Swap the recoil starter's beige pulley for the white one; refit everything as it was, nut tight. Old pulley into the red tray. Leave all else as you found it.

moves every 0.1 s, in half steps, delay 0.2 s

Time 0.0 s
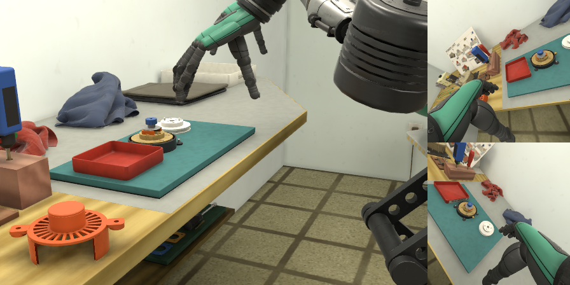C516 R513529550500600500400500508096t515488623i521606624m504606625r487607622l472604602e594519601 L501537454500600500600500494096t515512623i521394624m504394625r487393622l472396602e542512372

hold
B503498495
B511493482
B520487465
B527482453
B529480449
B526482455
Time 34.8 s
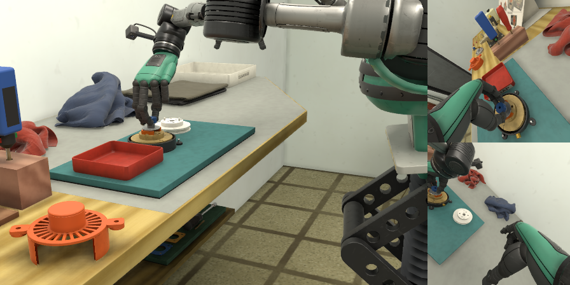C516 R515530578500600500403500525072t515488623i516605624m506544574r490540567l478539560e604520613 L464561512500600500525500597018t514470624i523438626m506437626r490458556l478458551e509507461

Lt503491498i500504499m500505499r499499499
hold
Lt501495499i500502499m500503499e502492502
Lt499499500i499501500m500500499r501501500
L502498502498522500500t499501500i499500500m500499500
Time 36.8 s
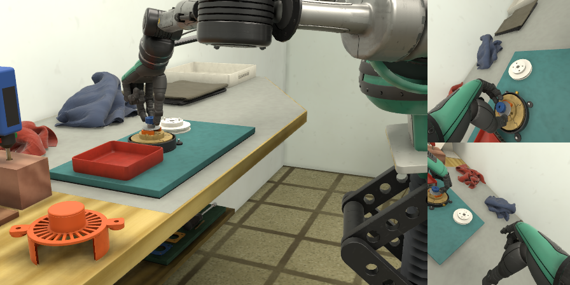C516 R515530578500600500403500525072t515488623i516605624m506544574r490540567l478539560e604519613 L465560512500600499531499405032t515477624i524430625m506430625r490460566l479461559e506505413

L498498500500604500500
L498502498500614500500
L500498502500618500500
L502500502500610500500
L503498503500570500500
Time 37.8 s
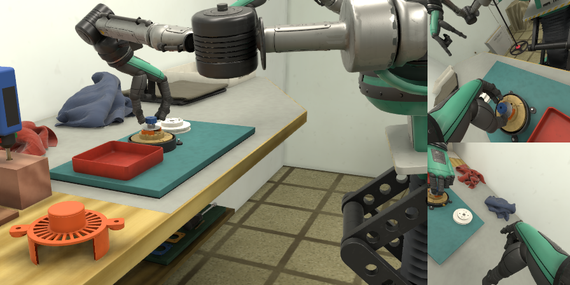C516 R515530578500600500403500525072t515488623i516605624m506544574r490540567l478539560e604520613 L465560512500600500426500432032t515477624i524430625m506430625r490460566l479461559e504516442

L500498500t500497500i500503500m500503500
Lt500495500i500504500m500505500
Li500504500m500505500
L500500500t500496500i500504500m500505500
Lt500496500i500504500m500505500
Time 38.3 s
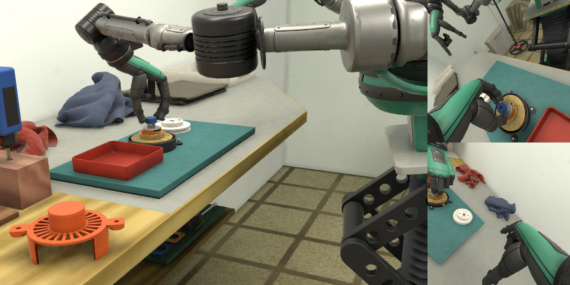C516 R515530578500600500403500525072t515488623i516605624m506544574r490540567l478539560e604520613 L465560512500600500426500432024t515473624i524433625m506434625r490460566l479461559e504515442

L500500500500494500500t500496500i500504500m500505500
L500500500500456500500t500501500i500504500m500500499e497500440
L500502498498412502500t500496499i500501500m500502499
L501500496500386500500t501491497i499502499m500503498r500500498l500500499
L500500498502382500500t501486496i499504498m499507498r500500497l501500497e515482389
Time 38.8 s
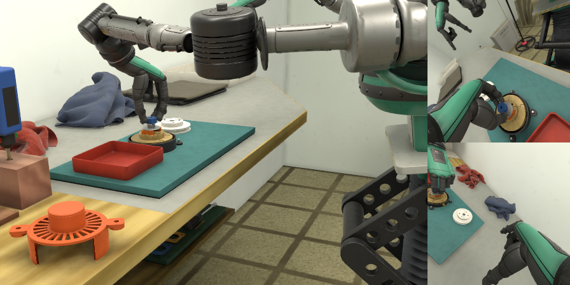C516 R515530578500600500403500525072t515488623i516605624m506544574r490540567l478539560e604520613 L465560512499600498458498409020t515471625i524436626m507436625r490460566l479461559e503515431

L502500500502390500500i499506498
L502500500502398500500r500500497
L502500500502404500500r500500497l501499498
L502500500502406500500l500500498
L502500500500404500500r500500497l500500498
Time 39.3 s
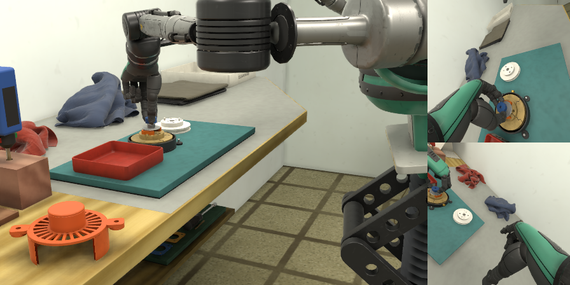C516 R515530578500600500403500525072t515488623i516605624m506544574r490540567l478539560e604519613 L465560512500600499539499408018t515470624i524436625m506437625r490460562l479461556e506509413

L502500500500398500500l500500498
L502500502498390500500
L502500502498384500500r500499497l500499498e485486575
L500500502498380500500
L500498502498380500500e493492607
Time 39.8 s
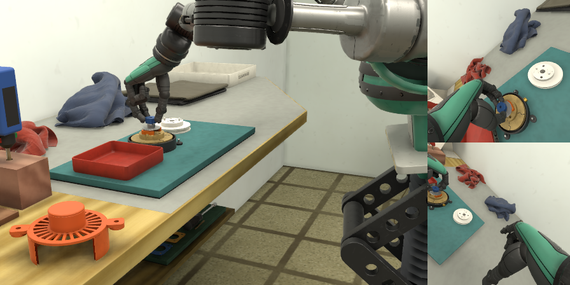C516 R515530578500600500403500525072t515488623i516605624m506544574r490540567l478539560e604520613 L465560512501600500599499484018t515470624i524436625m506437625r490459558l479460553e504503422

L500498502498380500500
L500496500498380500500r499499499l500499499
L500498500498380500500e514512614
L500498500498380500500e524502614
L500496500496384499500e533504608
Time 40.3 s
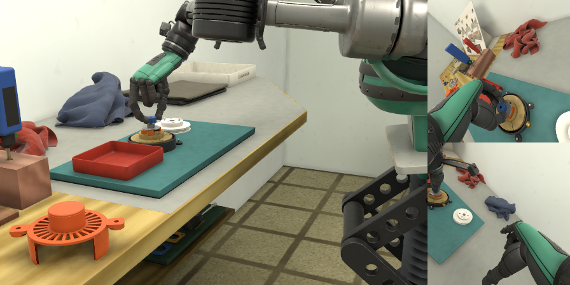C516 R515530578500600500403500525072t515488623i516605624m506544574r490540567l478539560e604520613 L465560513500600501572499569018t514470624i524437625m506437625r490458556l478459551e505505448

L502496500498422498500
L502496498498466498500
L502496498500492498500
hold
hold
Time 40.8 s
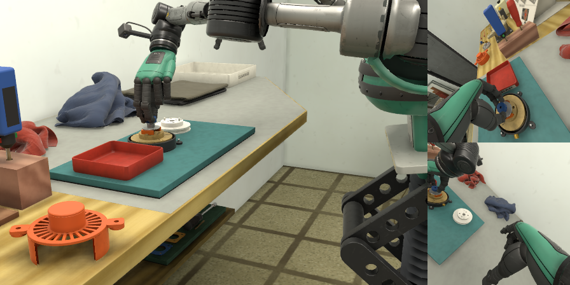C516 R515530578500600500403500525072t515488623i516605624m506544574r490540567l478539560e604520613 L464559513500600500524499597018t514470624i524437625m506437625r490458556l478459551e509506462

L502498500t501493498i499503499m500503498r500499500
L500500500500508500500t500499500i500501500m500501500r500500499
L500500500500546500500t500501500i500499500m500499500r500501500e489468465
L500498500500588500500t500502500i500498500m500498500r500501500e483448431
L502500498500612500500t500502500i500498500m500498500
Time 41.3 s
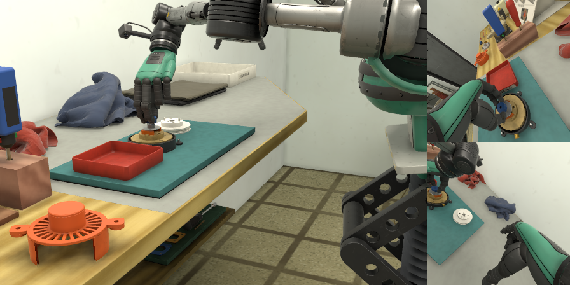C516 R515530578500600500403500525072t515488623i516605624m506544574r490540567l478539560e604520613 L464560513500600500543500590021t514471624i524436625m505436626r490459556l478459551e508504460

L502500498500618500500t500503500i500497500m500497500r500499500
L502500498500618500500t500504500i500496500m500494500r500500503l500501502
L502498498500618498500t501504500i500496500m500495500r500501503l501502505
L502498498500618498500m501497500r500501507l500501504e502496392
L500498498502618498500
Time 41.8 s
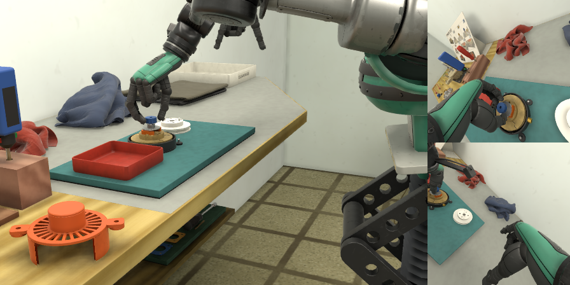C516 R515530578500600500403500525072t515488623i516605624m506544574r490540567l478539560e604520613 L465560513501600499600499510031t514476624i524431625m506430626r490459559l478460554e505497435

L500500498502616500500r500500503l500500502
L500502498502614498500r500500502e510522426
L498500500502604498500r500500502
L496498499502596498500l500500502
L496498499502592498500r500500502
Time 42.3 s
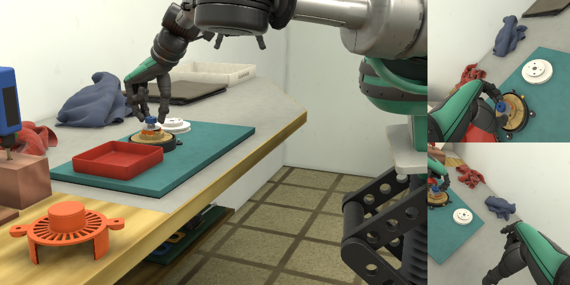C516 R515530578500600500403500525072t515488623i516605624m506544574r490540567l478539560e604520613 L465560512500600498570499428032t515477624i524430625m507429626r490460564l478460557e506500415

L496500499502590498500
L498500502502590500500l501500501e490564525
L498500502500598500500
L498502500500610500500
L500502500500618500500l500501501
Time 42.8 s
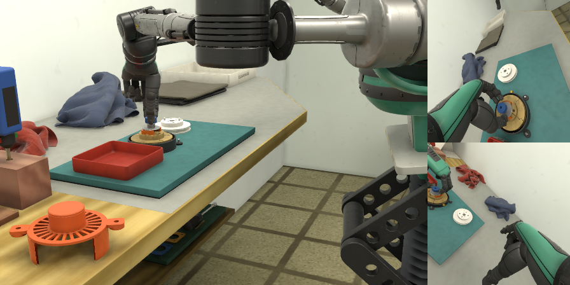C516 R515529578500600500403500525072t515488623i516605624m506544574r490540567l478539560e604520613 L465560512500600499497499400032t515477624i524430625m507429626r490460566l479460559e505513418

L502500500500618500500
L502498502500586498500
L502498502500542500500
hold
hold
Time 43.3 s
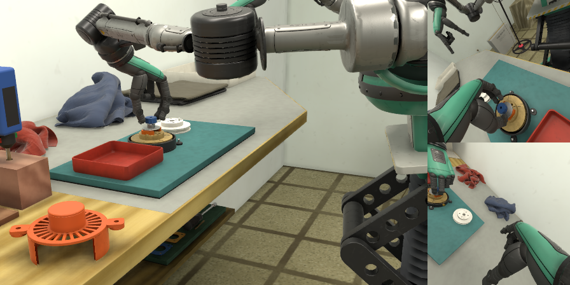C516 R515530579500600500403500525072t515488623i516605624m506544574r490540567l478539560e604520613 L465560513500600501426500433032t515477624i524430625m507429626r490460566l478461560e504515442

hold
L500498500t500497500i500504500m500505500
L500498500t500496500i500505500m500506500
Lt500496500i500505500
L500500498t500496500i500505500m500506499
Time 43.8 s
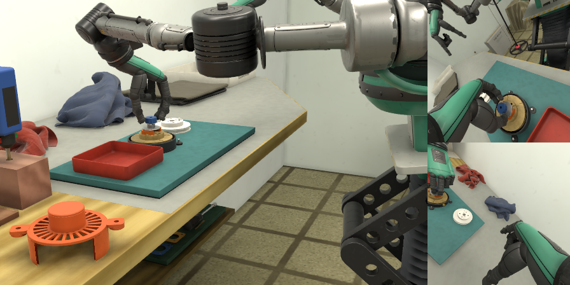C516 R515530578500600500403500525072t515488623i516605624m506544574r490540567l478539560e604520613 L465560513499600500426500432027t515475624i524433625m507433626r490460566l478461560e504515442

Lt500496500i500505500m500506499
L500500498500492500500i500505500m500501500
L498502498498454500500t500499500i500501500m500501500e497502440
L498502498498412500500t501494498i499502499m500503498r500500499l501499499
L499500496500386500500t501489497i499504498m499506497r500500497l501500497
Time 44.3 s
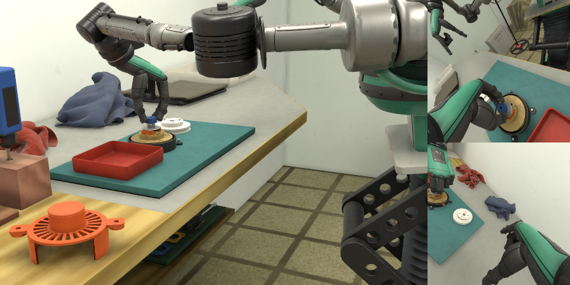C516 R515530579500600500403500525072t515488623i516605624m506544574r490540567l478539560e604520613 L465560513499600499434499424020t515472625i524438626m507436626r490460566l478461560e503515438

L500500498502382500500t501488497i499506498m499507497e515482389
L502500498502390500500t501490497i499507498r500500497l501500497
L502500500502398500500r500500497l501500497
L502500500502404500500
L502500500502404500500r500500497l500500498
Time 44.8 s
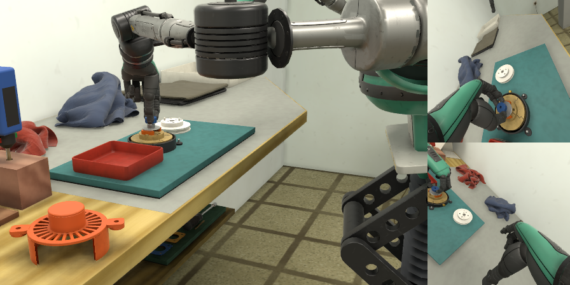C516 R515530578500600500403500525072t515488623i516605624m506544574r490540567l478539560e604519613 L465560512501600499531499405018t515470624i524438625m506437625r490460562l479461555e506511414

L502500500500404502500r500500497l500500498
L502500500498398502500
L502500500498390500500r500499497l500499498
L500500500500384500500e486486573
L500500500500382502500
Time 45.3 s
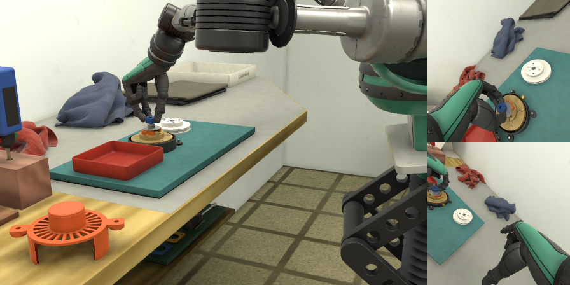C516 R515530578500600500403500525072t515488623i516605624m506544574r490540567l478539560e604519613 L465560512501600499589498455018t515470624i524437625m506437625r490460558l479461553e505504418

L500498500498380502500e493490607
L500496502498380502500r499499499l500499499
L500496502498380502500
L502498500498380500500e514510614
L500496500498380500500t501489497r500498499l500499500e524500612
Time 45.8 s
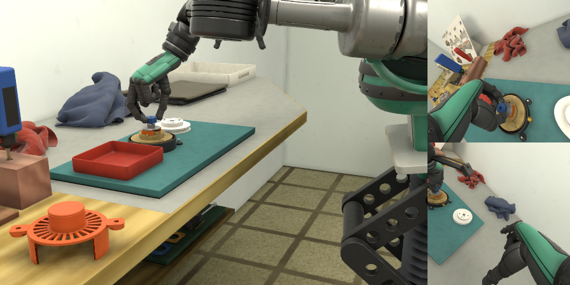C516 R515530578500600500403500525072t515488623i516605624m506544574r490540567l478539560e604520613 L464560512500600501585499553018t515471624i524438625m506438625r490458556l478459551e504504442

L500496500498384500500e529506607
L502494500498422500500
L502496498498466500500
L500496498
hold
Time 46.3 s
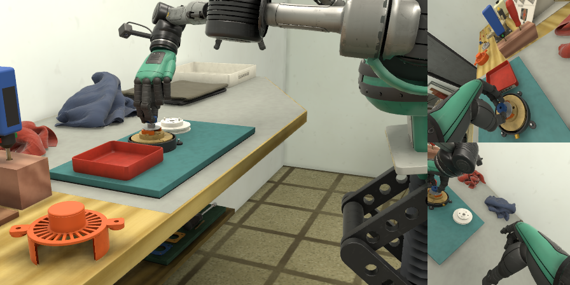C516 R515530578500600500403500525072t515488623i516605624m506544574r490540567l478539560e603520613 L465559513501600501523499597018t515471624i524438625m506438625r490457556l478458551e509506462

hold
hold
Lt501494499i499503499m500503499
L500498500500508500500t500499500i500501500m500501500e499490494
L500498500500546500500t500501500i500499500m500499500e491464465
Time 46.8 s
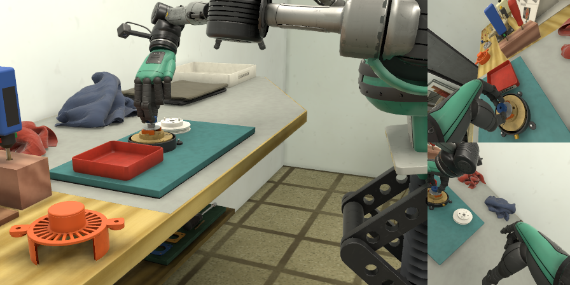C516 R515530578500600500403500525072t515488623i516605624m506544574r490540567l478539560e604520613 L465559513500600500524499597018t515471624i524438625m506437625r490457556l478458551e509506462

L500498500500590500500t500501500i500498500m500498500
L502500498500614500500t500502500i500498500m500498500e481450402
L502500498502618500500t500502500i500497500m500497500
L502500498500618498500t500505500i500494500m500495500r500501502l500501501
L502500498500618498500t500504500m500495500r500502506l501502505
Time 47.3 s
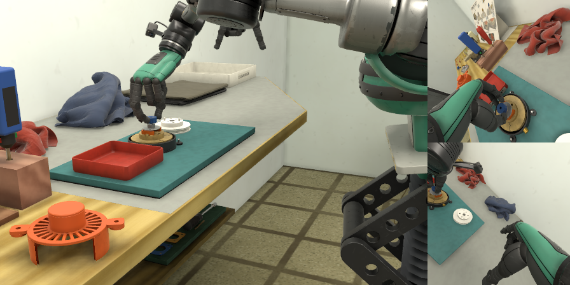C516 R515530578500600500403500525072t515488623i516605624m506544574r490540567l478539560e604520613 L464559513500600500582500558024t515474624i524435625m506435625r490457556l478458551e506496445

L502500498500618500500t500502500r500502504l500501504
L502500498502618500500r500503504l501502504
L500500500502616498500r500502504l501502503e510516410
L500500500502614498500l501501503
L498498500502606498500
